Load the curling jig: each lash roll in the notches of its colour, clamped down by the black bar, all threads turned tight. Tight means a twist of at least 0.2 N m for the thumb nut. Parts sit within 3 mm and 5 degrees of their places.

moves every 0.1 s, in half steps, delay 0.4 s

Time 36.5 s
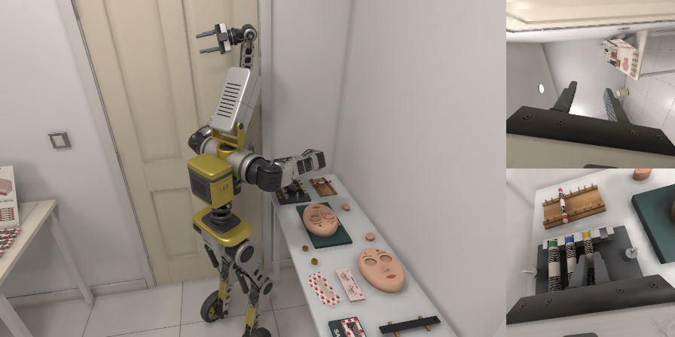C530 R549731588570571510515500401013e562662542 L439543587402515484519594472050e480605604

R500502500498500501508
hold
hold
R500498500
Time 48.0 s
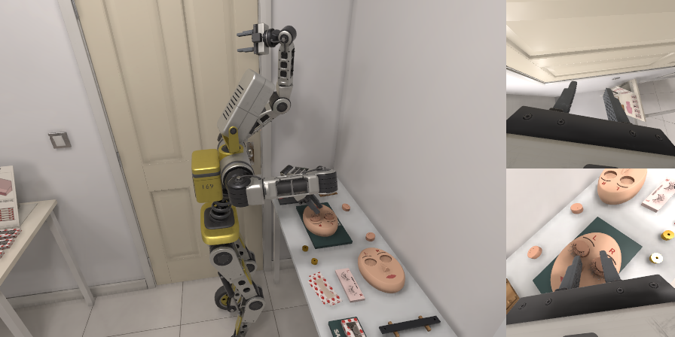C530 R567712517562572469454501411034e557645473 L481543587411515544499594466050e525605578

R501498497 L500500500
R508494488500498500500
R517488475500496500500
R533484450500492500500
R546484427500488500500
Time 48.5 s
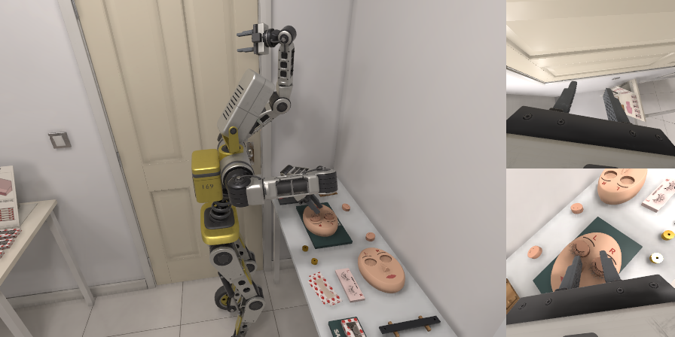C530 R567712517562572469454500411034e557645473 L481543587411515544499594466050e525605578

R553488413500486500500
R555490408500486500500e469472382
R554492406501486502500e458476385
R552494406501484502500e448486388
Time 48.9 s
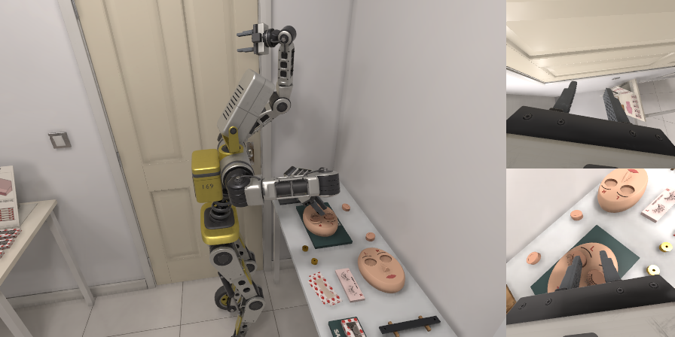C530 R572710510564572471458501409034e557642465 L481543588411515544499594466050e525605578

R552498405500484500500e439500387
R551498403500486500500e430520391
R548500402500486500500e422530399
R548500402500484500500e419536411
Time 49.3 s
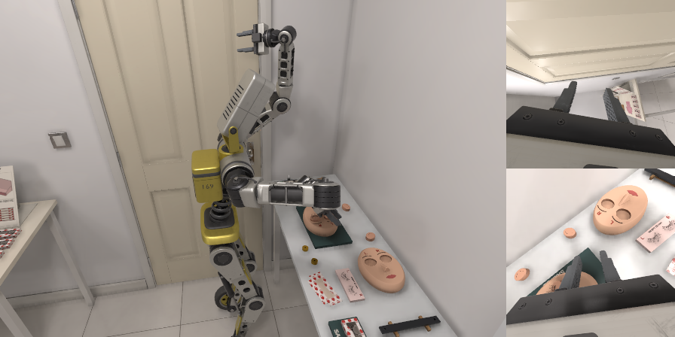C530 R583708490566572479468501405034e550636440 L481543587411515544499594466050e525605578

R547502400500484500500e418532425
R545504399498486501500e426532441
R543506400498486501500
R541506401500484500500
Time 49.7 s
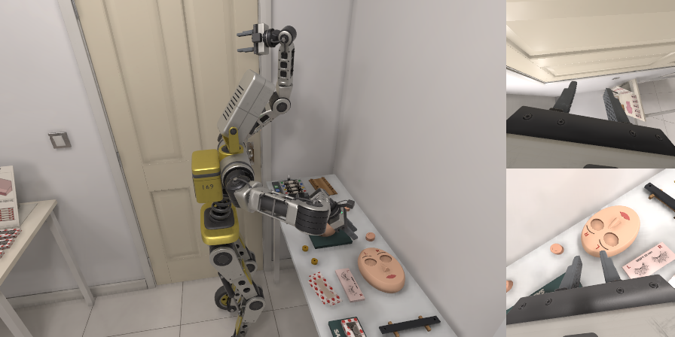C530 R595708467568573487481501402034e531641413 L481543587411515544499594466050e525605578

R538508400500484500500
R538512400500486500500
R538514400500486500500
R534518399498484501500
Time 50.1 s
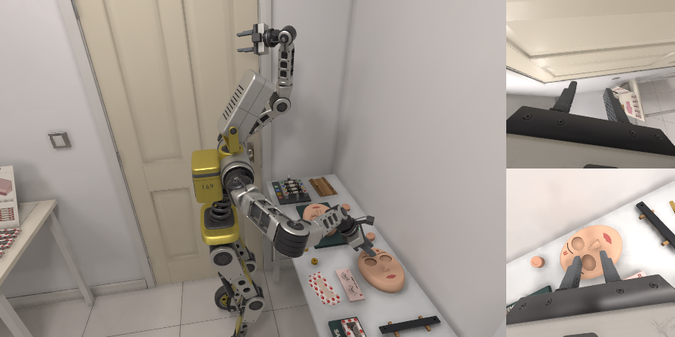C530 R603709448568573493490500400034e519645404 L481543587411515544499594466050e525605578

R531522403498484501500
R529526404500486500500
R527530409499486498500
R526534416497488499500e525524511 Le500498500
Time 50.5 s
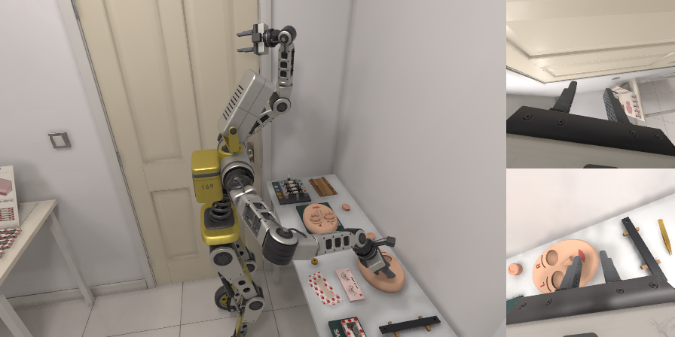C530 R612712424568573502502501400034e511648400 L481543587411515544499594466050e525605578

R521540434497490499500e526534515
R514546452500492500500
R507540473
R503530488
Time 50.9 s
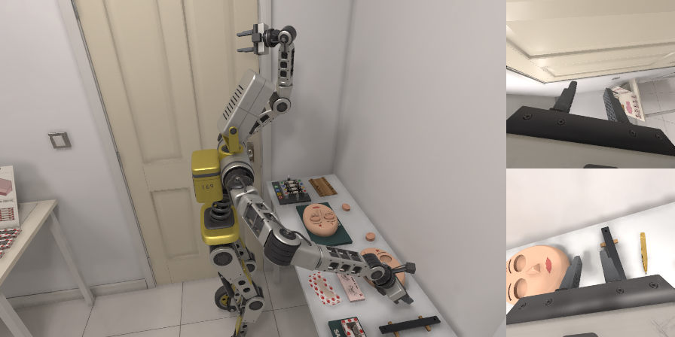C530 R618718404568573508512500401034e514651401 L481543587411515544499594466050e525605578

R500516496
hold
hold
hold
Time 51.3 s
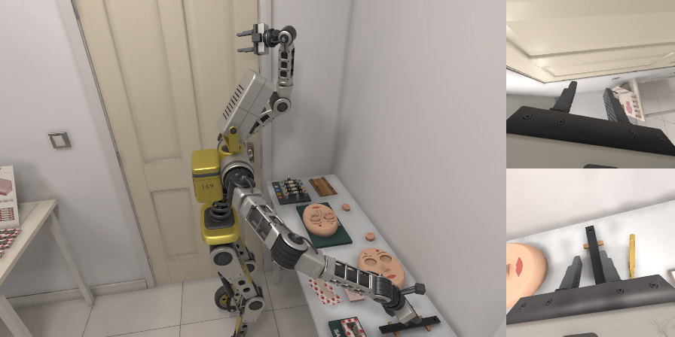C530 R620726397567573511515500401034e518656403 L481543587411515544499594466050e525605578

hold
R510510498500498500500
R518520496
R526528499
R529530502
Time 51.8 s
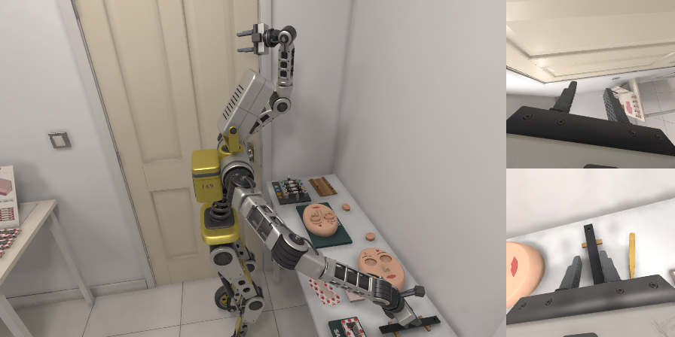C530 R620727397567573511515500401034e519657404 L481543587411515544499594466050e525605578

R526528504
R520524504
R512514501
hold
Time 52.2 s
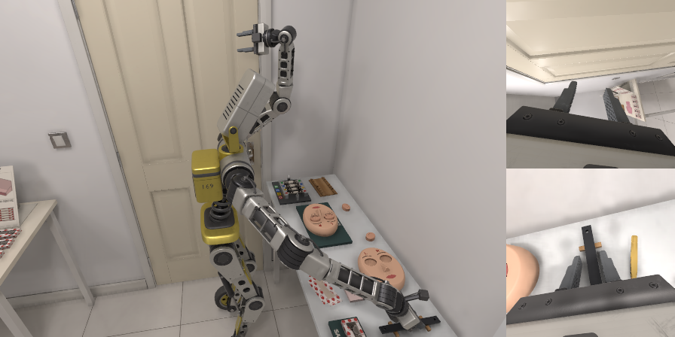C530 R625732396567573511516500401034e525662409 L481543587411515544499594466050e525605578

hold
hold
R500500500500500500495
hold
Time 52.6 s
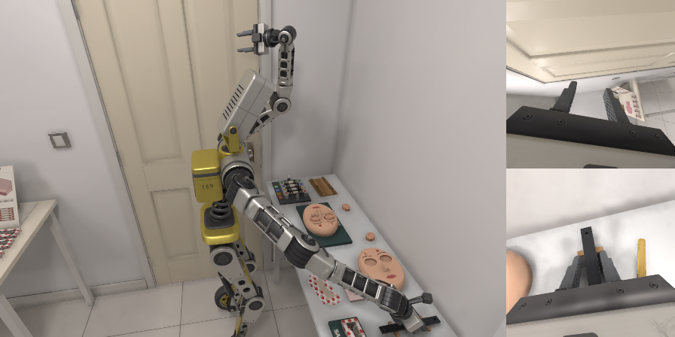C530 R628736397567573511516500401034e528666412 L481543587411515544499594466050e525605578

R500500500500500500495
hold
R500500500500500500495
hold
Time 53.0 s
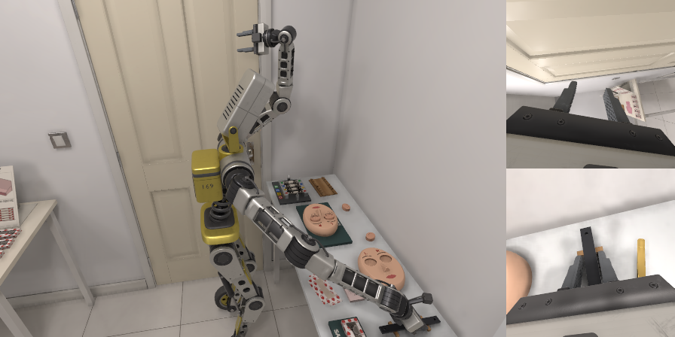C530 R628736397567573511516500401029e529666412 L481543587411515544499594466050e525605578

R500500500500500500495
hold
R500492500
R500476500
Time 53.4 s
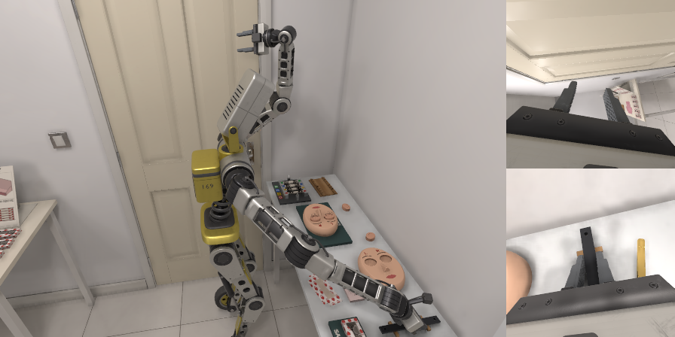C530 R628736397567573511516500401021e529666412 L481543587411515544499594466050e525605578

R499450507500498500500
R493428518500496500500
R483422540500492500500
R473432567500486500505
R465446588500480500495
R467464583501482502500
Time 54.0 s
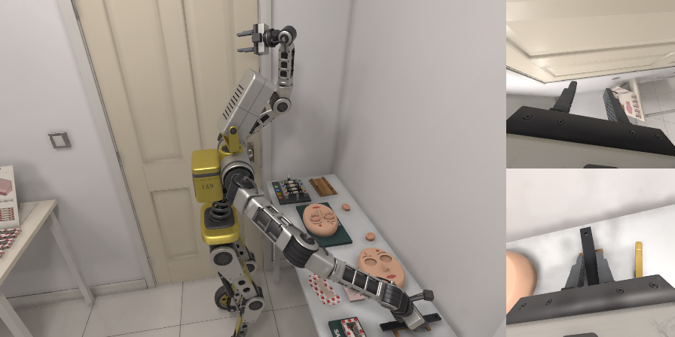C530 R628729398567573512517500401022e525659408 L481543587411514544499594466050e525605578

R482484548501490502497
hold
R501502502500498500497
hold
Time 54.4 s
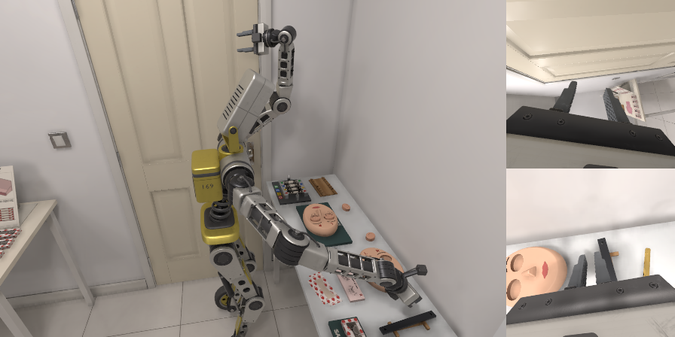C530 R623716410566573517526499403011e518652403 L481543587411515544499594466050e525605578

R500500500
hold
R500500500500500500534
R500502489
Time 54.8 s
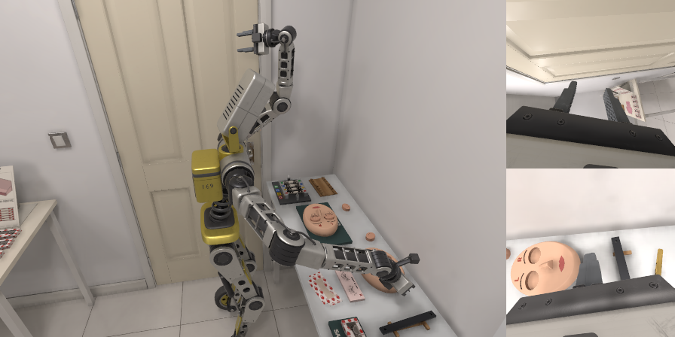C530 R620714416565573520530499405000e516651402 L481543587411514544499594466050e525605578

R499506474500502500500
R498516451
R498528431500504500500
R499540428
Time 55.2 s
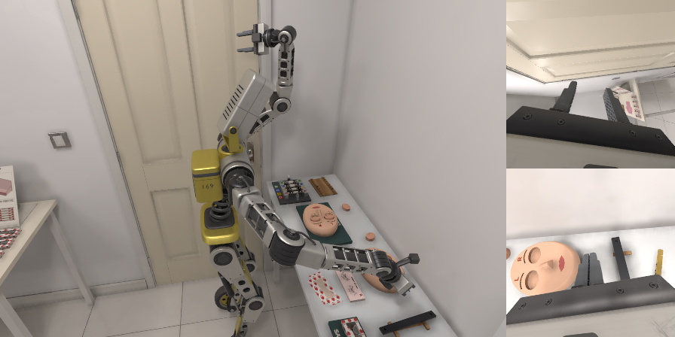C530 R620714416565573520530500405030e516651402 L481543587411515544499594466050e525605578

R499546444502502499500
R500544465
R499536483500502500500
R499520494
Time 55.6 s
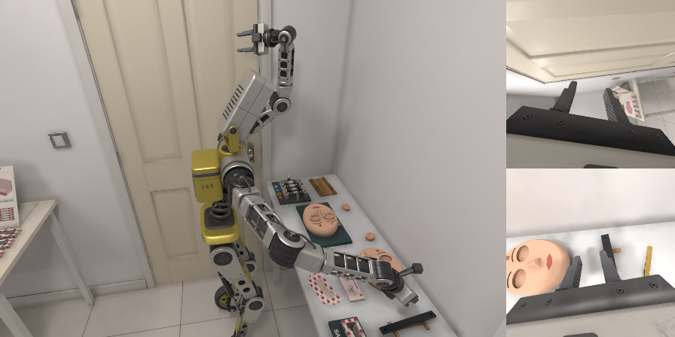C530 R620717407565573519529500404034e516653402 L481543587411515544499594466050e525605578

R500508500
hold
hold
hold
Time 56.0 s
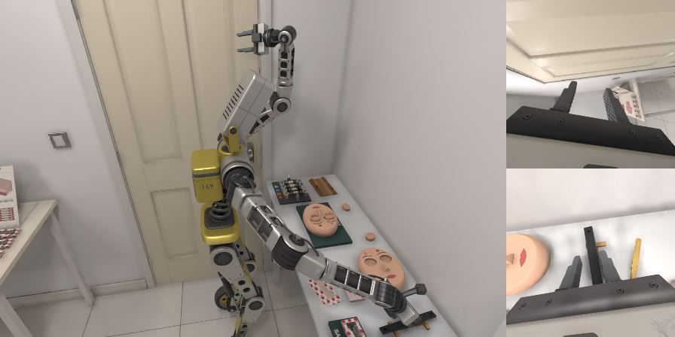C530 R620727398565573519527500404034e519659405 L481543587411515544499594466050e525605578

R510508502
R518520505
R523528507
R525530506
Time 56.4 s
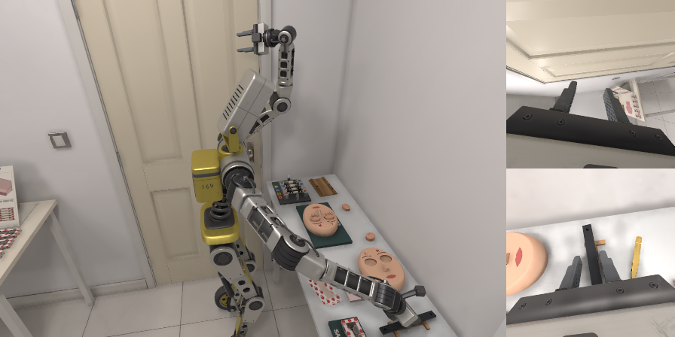C530 R620727398566573519527500404034e519659405 L481543587411515544499594466050e525605578

R525528506
R520524506
R512514503
hold
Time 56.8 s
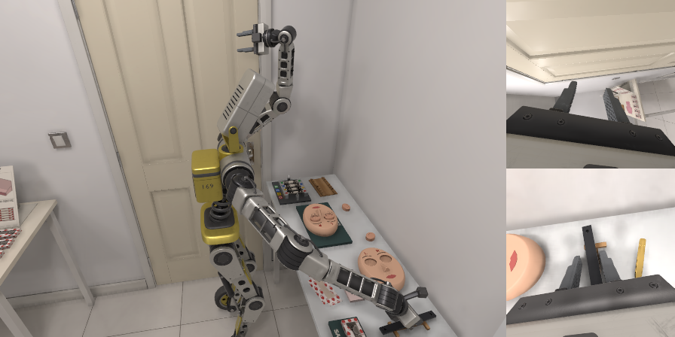C530 R623731399566573519527500404034e523662408 L481543587411515544499594466050e525605578

hold
hold
R500498500500500500493
hold
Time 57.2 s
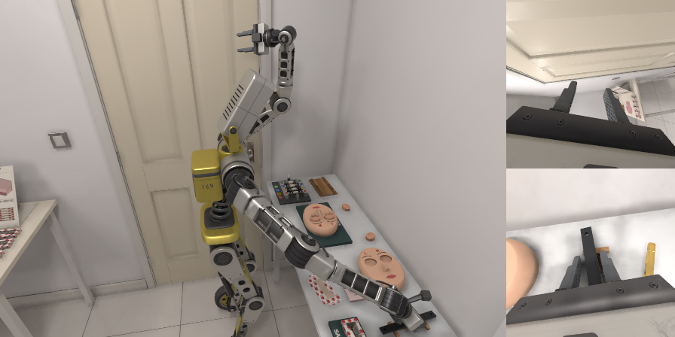C530 R627736400566573519527500404034e529667413 L481543587411515544499594466050e525605578

hold
R500500500498500501493
hold
R500500500500500500493
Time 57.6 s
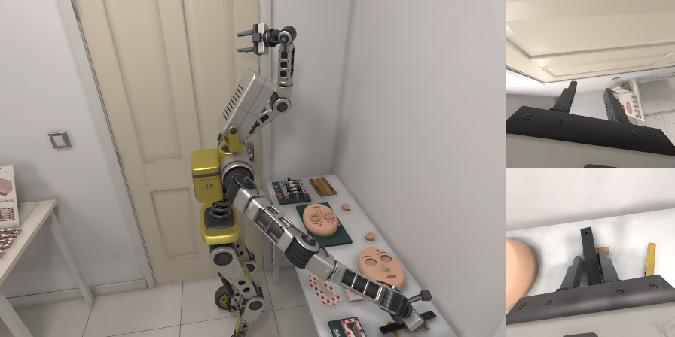C530 R627735400566573519527500404027e529666413 L481543587411515544499594466050e525605578

hold
hold
R500498500500500500504
R500484500
